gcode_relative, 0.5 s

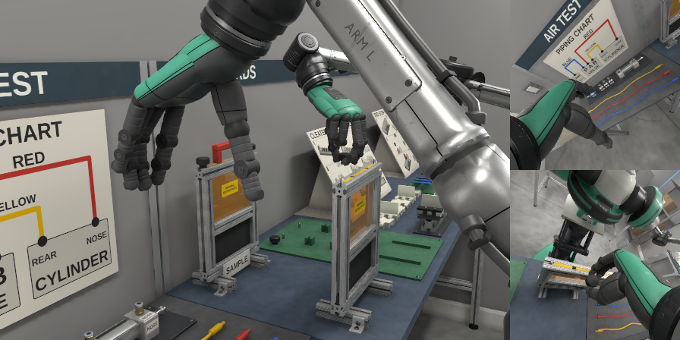R 434 -51 289, 0 0 -100, -94 35 0, 18, tips 15 28 124, 24 63 125, 6 59 125, -10 42 56, -22 42 51. L 381 460 359, 0 0 -100, -100 0 0, 96, tips 15 12 123, 21 -106 124, 4 -106 125, -13 -107 122, -28 -104 102. Base. Camera 105 806 465, 51 -83 -21, -85 -52 -2

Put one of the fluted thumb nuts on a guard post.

T1 G91 G1 X-27.0 Y76.9 Z16.8 A-0.4 B0.1 C18.2 S2.7
